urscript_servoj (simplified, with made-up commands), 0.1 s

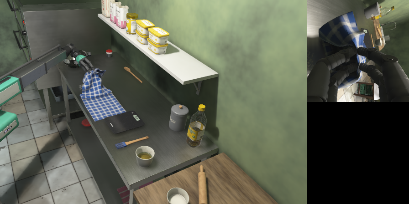R joints -87 205 213 -65 -110 120, 305 802 161, 83 -38 -40, 19 -48 86, 0, tips 19 -9 145, 18 6 144, -18 8 145, -18 -8 145. Torso joints 829. Camera 1059 -688 1039, -15 81 -56, 97 24 9
servoj([-1.5150, 0.205, 0.213, -1.1325, -1.9128, 2.0880])
rq_move(255)
set_thumb([0.019, -0.009, 0.145])
set_index([0.018, 0.006, 0.144])
set_middle([-0.018, 0.008, 0.145])
set_ring([-0.018, -0.008, 0.145])
set_torso([0.829])

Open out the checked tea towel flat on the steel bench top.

servoj([-1.5535, 0.214, 0.222, -1.0966, -1.8879, 2.1500])
set_thumb([0.019, 0.002, 0.140])
set_index([0.018, -0.007, 0.138])
set_middle([-0.018, -0.007, 0.137])
set_ring([-0.018, 0.007, 0.138])
set_torso([0.828])
